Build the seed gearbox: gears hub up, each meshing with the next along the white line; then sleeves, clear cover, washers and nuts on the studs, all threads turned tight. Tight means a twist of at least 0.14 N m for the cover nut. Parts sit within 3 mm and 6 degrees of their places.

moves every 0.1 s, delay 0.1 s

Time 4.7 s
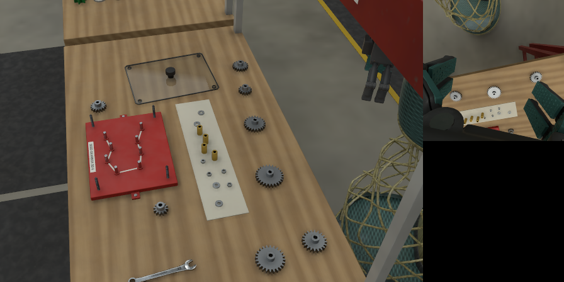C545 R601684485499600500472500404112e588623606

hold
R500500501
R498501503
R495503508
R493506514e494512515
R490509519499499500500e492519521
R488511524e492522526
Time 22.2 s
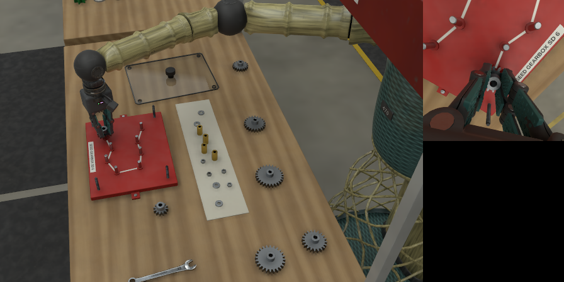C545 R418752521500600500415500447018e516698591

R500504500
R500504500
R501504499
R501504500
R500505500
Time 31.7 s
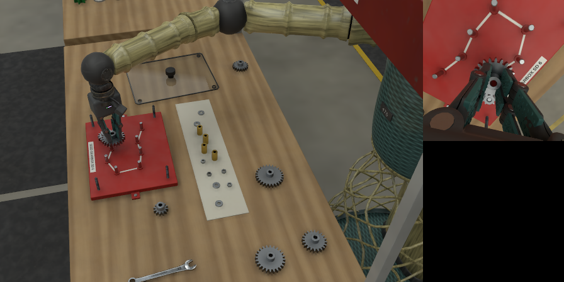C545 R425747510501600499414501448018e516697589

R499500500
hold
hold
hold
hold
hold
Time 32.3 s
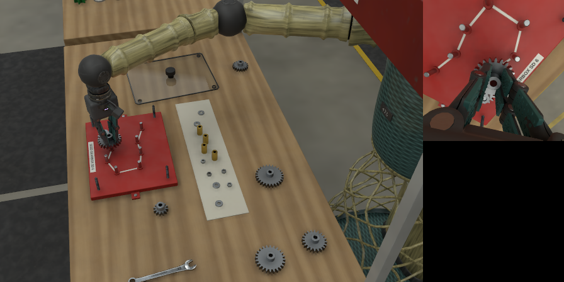C545 R424748509500600500414500448018e516697588

hold
R501498499
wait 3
R500499500
R500501500500501500500
R501503500
R501503500
R501503500
R500504500
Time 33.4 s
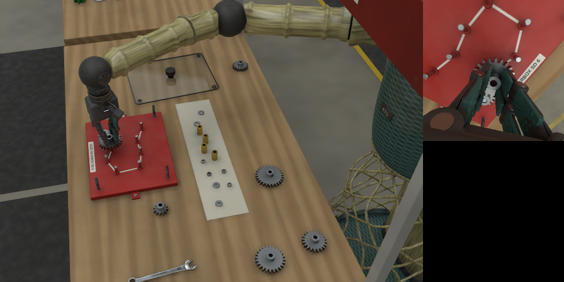C545 R424749509500600500414500449018e516698588

R500504500
R501504500
R501503500
R500503500
R500503500
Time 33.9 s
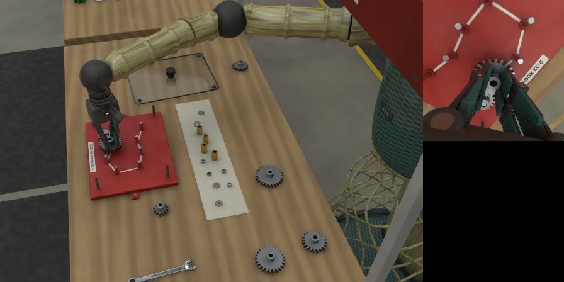C545 R424752509500600499414500449018e516699588

R501504500
R501504500e500505500
R500503500e500505499
R501503500
R501504500
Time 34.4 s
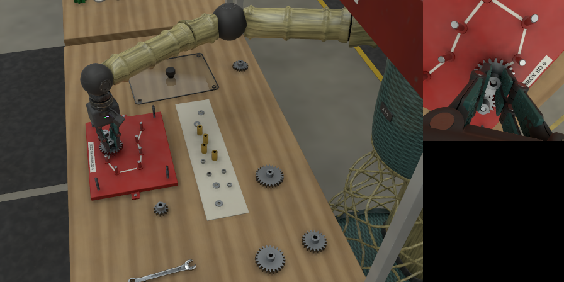C545 R424755509500600499414500449018e516701588

R501504500
hold
hold
R501501500500500500510
R501500500
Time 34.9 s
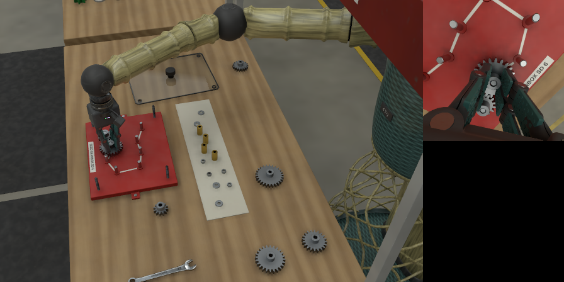C545 R424756509500600499414500449019e516701588

R501499500
R501497499
R500492499
R502487497501501500500
R511485485501503500500
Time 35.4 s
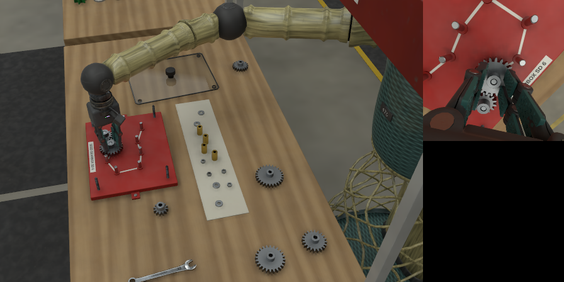C545 R424754509500600500414500449028e516701588

R522487471500506500507
R529491461500508500500
R532496457500508499500e498503487
R533499456500509499500e498505485
R533501456500509500500e498505484
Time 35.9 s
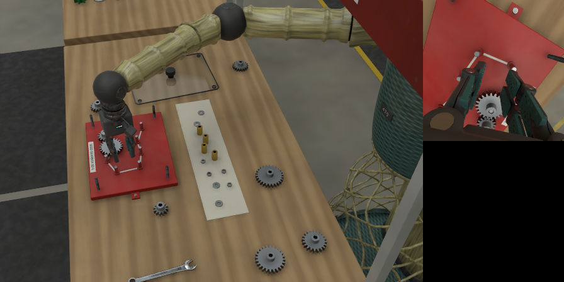C545 R436749493500600500409500459035e515699584

R534499456500509500500e498505482
R534499456500509499500
R533500455500509499500
R533501456500509500500
R531506459500508500500
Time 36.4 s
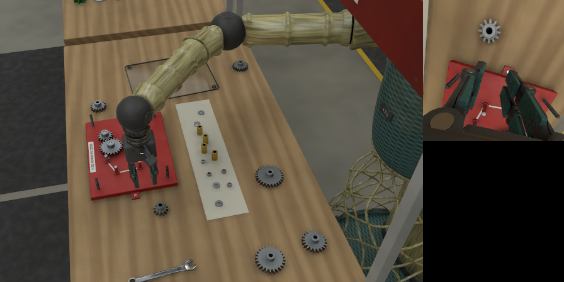C545 R456749467500600500403500478035e514701574

R526510465499507499500
R516513478499505499500e501511488
R508513490e501511494
R503508498
hold
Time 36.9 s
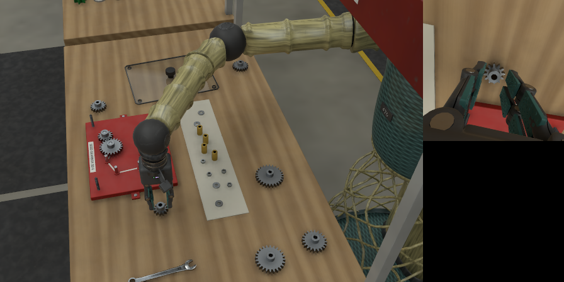C545 R466755454500600500401500487035e514704564

hold
R500505500
R499511500
R499513500
R500511499500501500500
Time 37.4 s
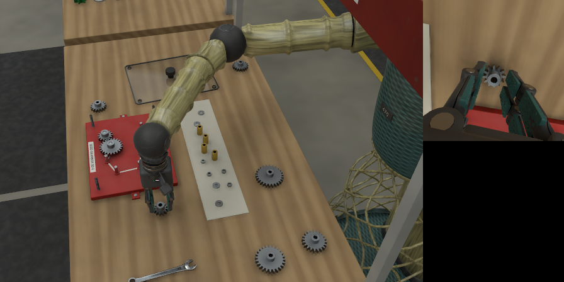C545 R466758454500600500401500486035e514706564

R500506499
hold
hold
R501499500500500500479
hold
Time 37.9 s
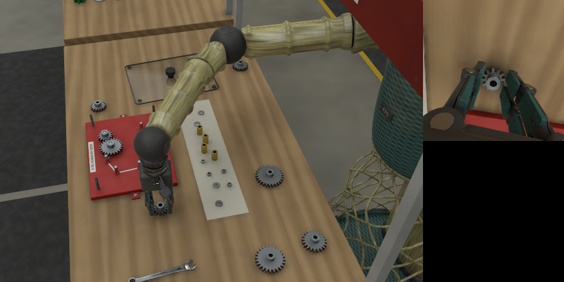C545 R465761453500600500401500487035e514707564

R500500500
hold
hold
R500500500500500500492
hold
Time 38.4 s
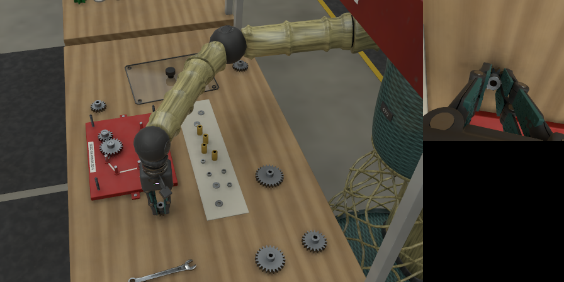C545 R466761454500600500401500487019e514707564

hold
R500494500
R499486501
R495474505500499500500
R489467511500498500500
R478471522500496500500e499487510
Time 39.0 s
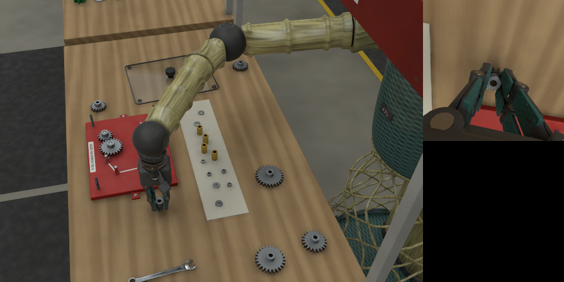C545 R465755454500600500401500487019e514704565

R470481530500494500500e500492514
R465491534500494500500e501494516
R463496536500494501500e500494514
R463499536501494501500e501496512
R464499536501493501500e501496510
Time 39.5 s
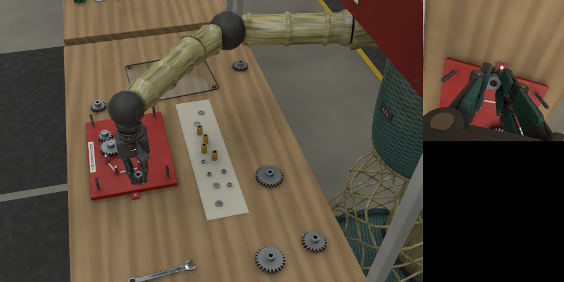C545 R448746471501600499403500477019e514698572

R463500537500493500500e501498508
R464501536500494500500
R467502533500495501500
R471502528500495501500
R480503519500496501500
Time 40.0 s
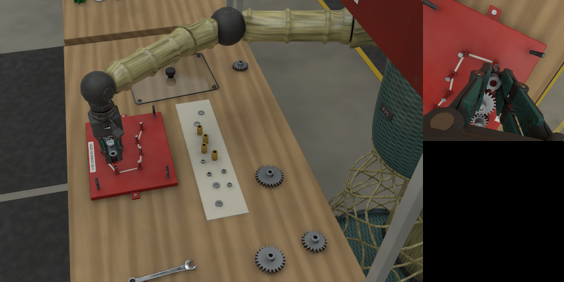C545 R428746491501600500406501465019e514697575

R489504510
R496503503501499501500
hold
R501499499
hold
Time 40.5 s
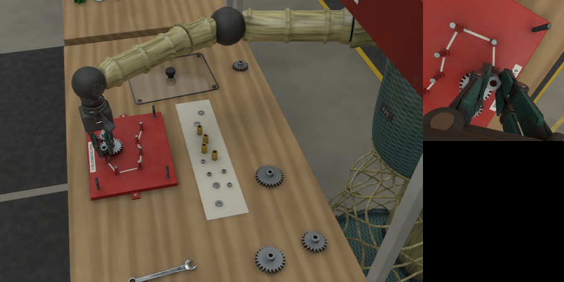C545 R422748496500600500408500462019e514697575

hold
R501501499500498500500
R501503499500497500500
R500504500500498500500
R500505500
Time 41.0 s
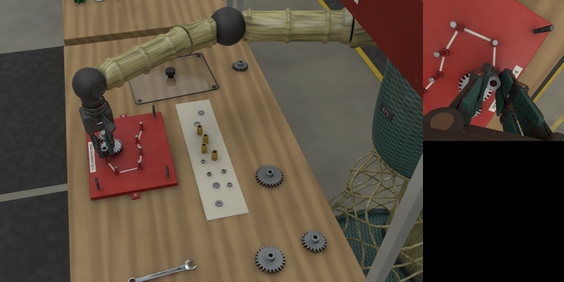C545 R422749496500600500409500459019e514697575

R500505499
R501505499
R500505500
R500504500
R500504500
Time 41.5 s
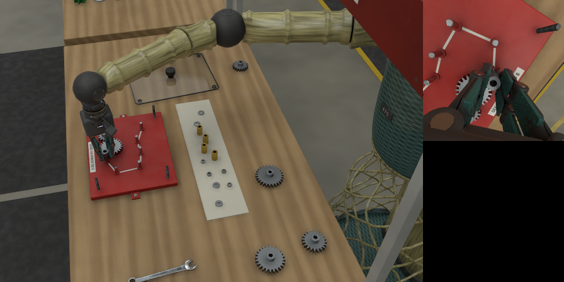C545 R422752496500600500409500459019e514699575

R500504500
R500504500
R500504500
R500504500
R500505500
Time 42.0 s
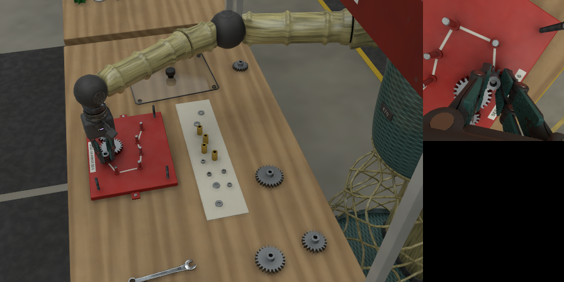C545 R422754496500600500409500459019e514700575

R500505500
R500504500
hold
R500504500
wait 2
R500502500500500500510
R501500500500500500509
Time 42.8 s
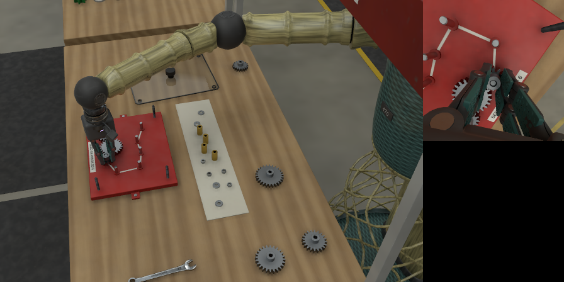C545 R422756496500600500409500459019e514700574

R501499500
R501497499
R500492499
R502486499
R513478498
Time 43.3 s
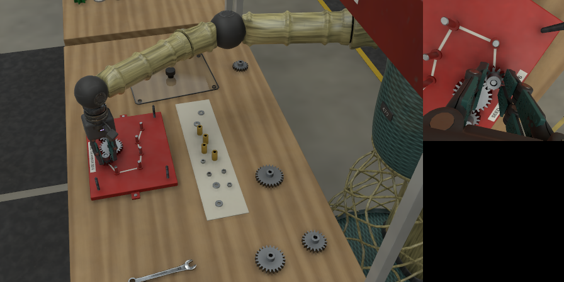C545 R422754496500600500409500459028e514700575

R526474497500501500508e502495521
R540480497
R550491496500501500500
R554496495500502499500
R555499495
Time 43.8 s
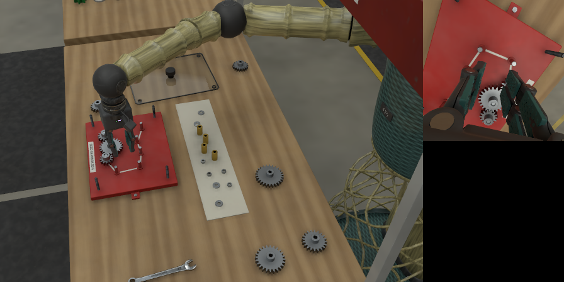C545 R439745495499600500408499460036e516697588

R555500494500502499500e506506524
R555500494500502499500e506508521
R555500495500502498500e505505517
R555500495500502498500e505503516
R555500494500502498500e504503512
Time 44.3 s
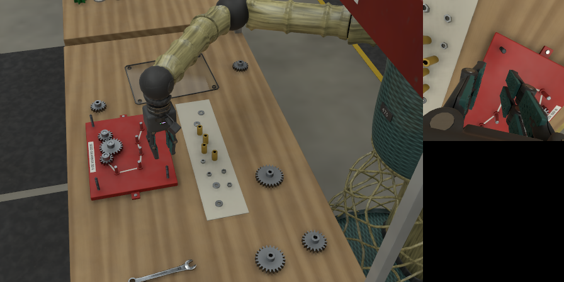C545 R468744492499600500407499464036e519699601

R555500494500502499500e504505511
R555500494500502499500e503504508
R555501495500502498500e502505504
R555501495500502498500e501502502
R555501494500502499500e500501499
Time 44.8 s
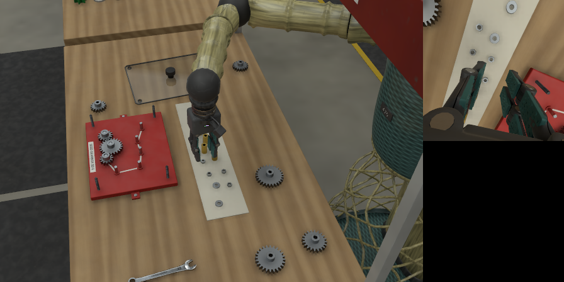C545 R498744489499600500406499467036e521701607

R555500494501502499500e499502496
R555500494501502499500e498504493
R555503494500502499500e498504492
R553507494e498508490
R545515495500501499500
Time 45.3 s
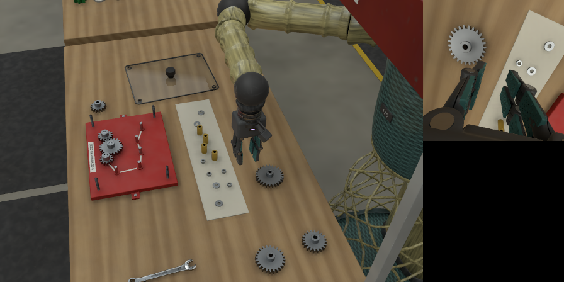C545 R528745485499600500404499471036e520702605

R535525496
R520524498500501499500
R508516499
R502508500
hold
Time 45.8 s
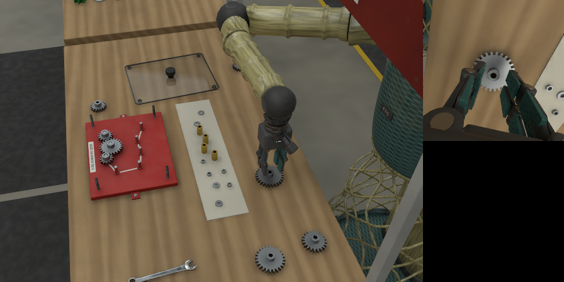C545 R544755484499600500404499473036e520708602

R500500500
hold
R500501500
R500506499
R500511499e501509499
R500513499e501511500
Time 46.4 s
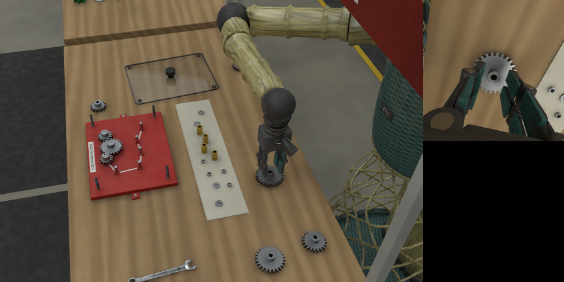C545 R544757484500600500404500473036e520709602

R500512499500501500500
R500507500
hold
hold
R501500499500500500478
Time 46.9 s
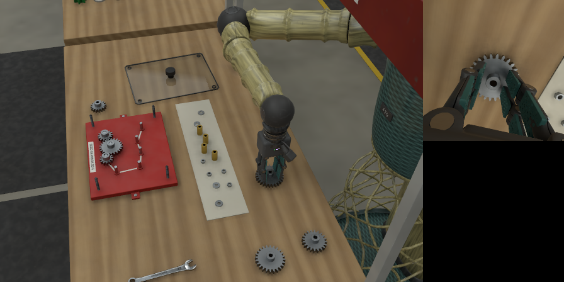C545 R544761484500600500404500473036e521712602

hold
R500500500
hold
hold
R500500500500500500493
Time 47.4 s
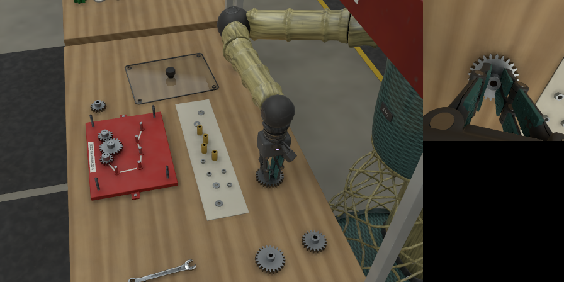C545 R544761484500600500404500473018e521712602

R500500500500500500504
hold
hold
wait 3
R500494500
R500486500
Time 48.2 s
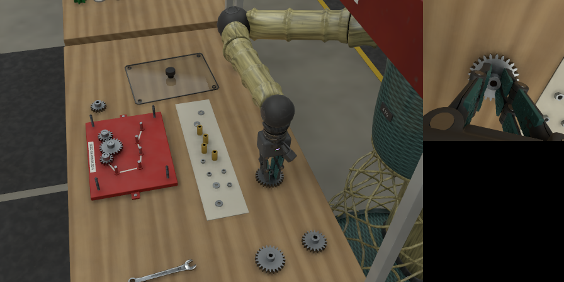C545 R544761484500600500404500473018e521712602

R497472499e498487498
R491461499500499500500e497480500
R479460500e498478501
R466466500500499500500
R456478500500499500500
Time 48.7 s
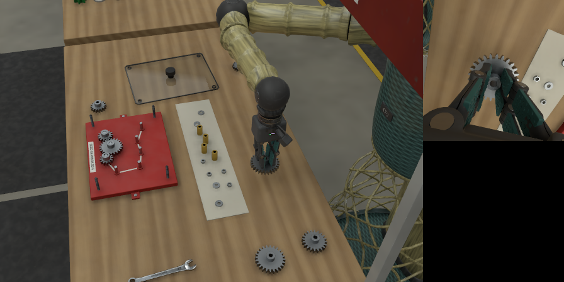C545 R537745484500600500404500472018e520704602

R451490500500499500500e501495505
R448496500500498501500e500498501
R448499500500498501500e500499501
R448499500e499500497
R448498500500499501500
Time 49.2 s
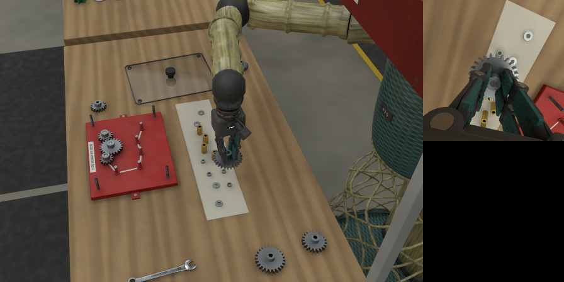C545 R509741484501600500405501470018e520701603

R449500500500498501500
R447498500
R448499500500498501500e497498490
R448499500e496499486
R448499500500499502500e496498485
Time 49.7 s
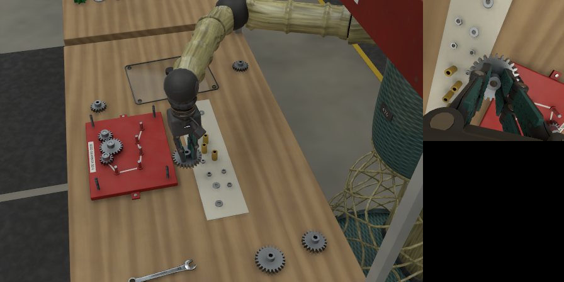C545 R480741485501600500406501467018e518699599

R448499500500498502500e495497481
R448499500
R448499499500499501500
R448499499500498501500
R449502500
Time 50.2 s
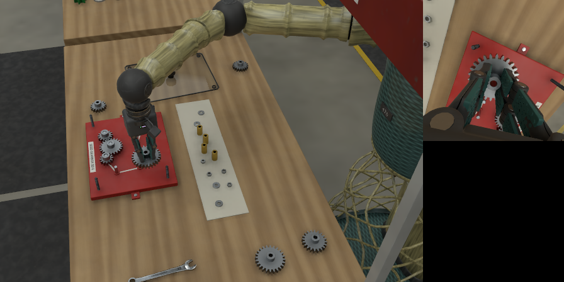C545 R451741485502600500407501464018e516697588

R453506500500499502500e496500471
R461510500e498505475
R476512499
R490510499500499501500
R498506500
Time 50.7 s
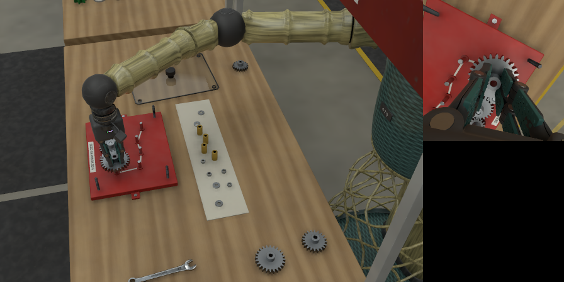C545 R431746485501600500407501463018e514697573

R500501500500500501500
hold
hold
hold
R501499499500501500500
R501501498500502500500
